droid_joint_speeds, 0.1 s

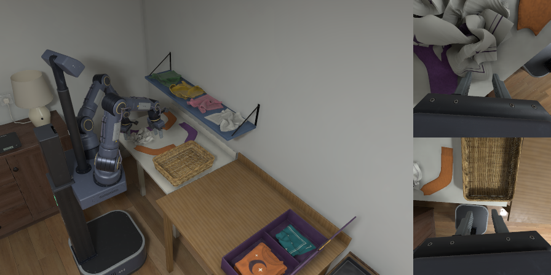R joints -53 23 -34 105 -11 56 14, 427 -102 322, 13 0 -99, 18 -98 3, 40. L joints 29 50 -5 99 -35 24 -51, 414 392 5, 0 0 -100, -77 -64 0, 44. Torso joints 585. Base. Camera -292 -1469 1445, 50 63 -60, 80 -60 4

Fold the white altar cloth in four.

[0.00, 0.00, 0.00, 0.00, 0.00, 0.00, 0.00, 0.64, 0.02, 0.04, -0.01, -0.02, -0.01, -0.03, 0.00, 0.60, 0.000, 0.000, 0.000, 0.00]
